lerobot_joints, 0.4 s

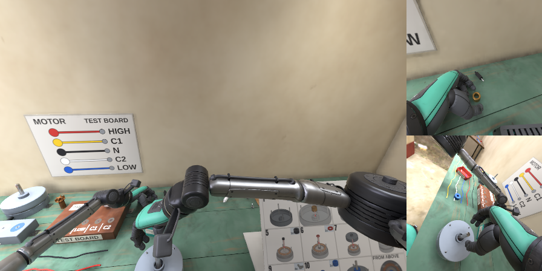R joints 87 30 -86 115 74 -57 17, 383 88 978, 0 1 -100, 34 94 1, 43, tips 15 18 124, 24 75 125, 6 75 125, -10 40 66, -21 39 59. L joints 53 36 -53 66 77 -38 23, 649 158 835, 0 -57 -82, -100 -1 1, 24, tips 15 -20 124, 15 -74 125, 7 -44 74, -10 -41 66, -21 -39 60. Torso joints 274. Base. Camera 137 -8 1367, 92 -9 -37, -9 -100 1
{"right_j1.pos": 87.0, "right_j2.pos": 29.8, "right_j3.pos": -85.7, "right_j4.pos": 114.9, "right_j5.pos": 73.6, "right_j6.pos": -56.8, "right_j7.pos": 17.1, "right_grip.pos": 44, "right_thumb_x.pos": 14.7, "right_thumb_y.pos": 17.6, "right_thumb_z.pos": 124.3, "right_index_x.pos": 23.9, "right_index_y.pos": 75.0, "right_index_z.pos": 125.2, "right_middle_x.pos": 6.0, "right_middle_y.pos": 75.3, "right_middle_z.pos": 125.1, "right_ring_x.pos": -10.1, "right_ring_y.pos": 40.3, "right_ring_z.pos": 66.2, "right_little_x.pos": -21.1, "right_little_y.pos": 38.9, "right_little_z.pos": 59.3, "left_j1.pos": 53.0, "left_j2.pos": 36.3, "left_j3.pos": -53.5, "left_j4.pos": 66.3, "left_j5.pos": 76.7, "left_j6.pos": -37.8, "left_j7.pos": 22.9, "left_grip.pos": 25, "left_thumb_x.pos": 15.0, "left_thumb_y.pos": -19.6, "left_thumb_z.pos": 124.3, "left_index_x.pos": 15.0, "left_index_y.pos": -73.6, "left_index_z.pos": 125.4, "left_middle_x.pos": 6.6, "left_middle_y.pos": -43.5, "left_middle_z.pos": 74.2, "left_ring_x.pos": -9.6, "left_ring_y.pos": -40.5, "left_ring_z.pos": 65.7, "left_little_x.pos": -21.4, "left_little_y.pos": -38.7, "left_little_z.pos": 59.6, "t1.pos": 274.0, "forward.pos": 0.0, "left.pos": 0.0, "turn_left.pos": 0.0}

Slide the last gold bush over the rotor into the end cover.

{"right_j1.pos": 87.1, "right_j2.pos": 29.8, "right_j3.pos": -85.7, "right_j4.pos": 114.9, "right_j5.pos": 73.7, "right_j6.pos": -56.8, "right_j7.pos": 17.0, "right_grip.pos": 44, "right_thumb_x.pos": 14.6, "right_thumb_y.pos": 17.9, "right_thumb_z.pos": 124.3, "right_index_x.pos": 23.9, "right_index_y.pos": 75.1, "right_index_z.pos": 125.1, "right_middle_x.pos": 6.0, "right_middle_y.pos": 75.0, "right_middle_z.pos": 125.1, "right_ring_x.pos": -10.2, "right_ring_y.pos": 40.5, "right_ring_z.pos": 65.6, "right_little_x.pos": -20.7, "right_little_y.pos": 39.0, "right_little_z.pos": 59.5, "left_j1.pos": 53.1, "left_j2.pos": 36.8, "left_j3.pos": -53.4, "left_j4.pos": 67.3, "left_j5.pos": 76.2, "left_j6.pos": -38.2, "left_j7.pos": 23.8, "left_grip.pos": 13, "left_thumb_x.pos": 15.1, "left_thumb_y.pos": -24.9, "left_thumb_z.pos": 124.3, "left_index_x.pos": 15.0, "left_index_y.pos": -67.4, "left_index_z.pos": 125.5, "left_middle_x.pos": 6.6, "left_middle_y.pos": -43.5, "left_middle_z.pos": 74.3, "left_ring_x.pos": -9.7, "left_ring_y.pos": -40.6, "left_ring_z.pos": 65.5, "left_little_x.pos": -21.2, "left_little_y.pos": -38.6, "left_little_z.pos": 59.7, "t1.pos": 274.0, "forward.pos": 0.0, "left.pos": 0.0, "turn_left.pos": 0.0}
